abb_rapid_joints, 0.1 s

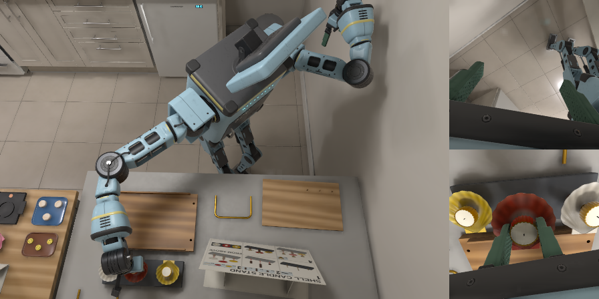R joints 90 102 -80 74 -85 85 10, 251 -754 159, 0 0 -100, -61 -79 0, 35. L joints 118 5 49 130 53 110 33, 130 477 374, -1 0 -100, 0 -100 0, 110. Torso joints 481. Base. Camera 591 -582 1378, -34 30 -89, 69 73 -2
T_ROB_R: MoveAbsJ [89.7,102.2,-79.8,74.0,-85.2,85.5,9.6], vmax, fine, tool0;
T_ROB_R: g_MoveTo 34.7;
T_ROB_L: MoveAbsJ [117.5,4.6,48.8,130.3,52.5,110.3,33.5], vmax, fine, tool0;
T_ROB_L: g_MoveTo 110.0;
Set_torso [480.8];
Set_base [0.0,0.0,0.0];

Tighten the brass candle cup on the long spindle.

T_ROB_R: MoveAbsJ [89.0,102.1,-79.4,73.9,-85.0,85.3,37.5], vmax, fine, tool0;
T_ROB_R: g_MoveTo 28.5;
T_ROB_L: MoveAbsJ [117.4,4.5,48.9,130.4,52.6,110.3,33.6], vmax, fine, tool0;
